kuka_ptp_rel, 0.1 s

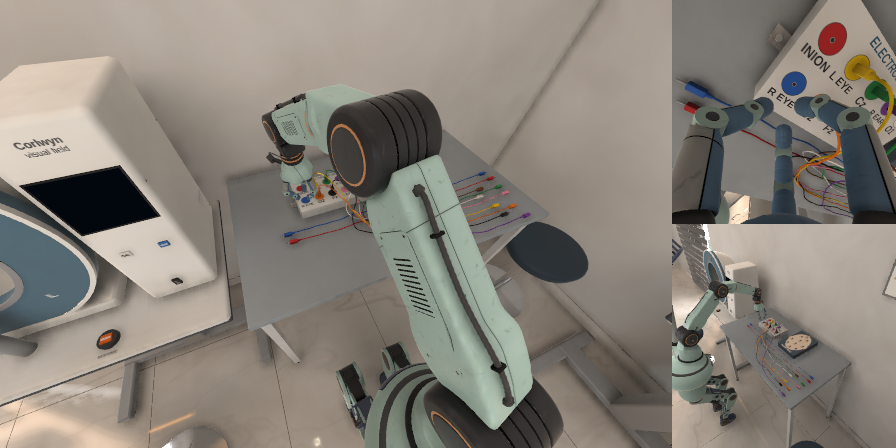R joints -10 34 73 -10 59 96, 587 78 96, 8 -10 -99, 15 -98 12, 24, tips 0 -20 147, 18 10 147, -18 10 147. Torso joints 208. Base. Head -22 52. Camera 46 182 629, 57 -23 -79, -37 -93 0

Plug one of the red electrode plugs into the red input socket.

PTP_REL {A1 1.38, A2 -1.34, A3 2.66, A4 4.93, A5 -1.52, A6 -3.29}
GRIP(24.7)
